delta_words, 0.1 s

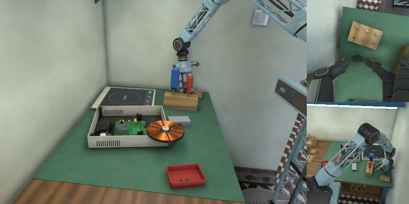R 224 499 1304, 16 99 -1, -3 -1 -100, 44, tips 0 -35 176, 30 123 158, 0 32 179, -30 124 157. Base. Camera 557, 2 43 90, 100 -4 0

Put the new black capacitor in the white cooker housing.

R down 8 near 1 tipleft 4 close 4t500502500i500501498m500498500r500500500 B500500500
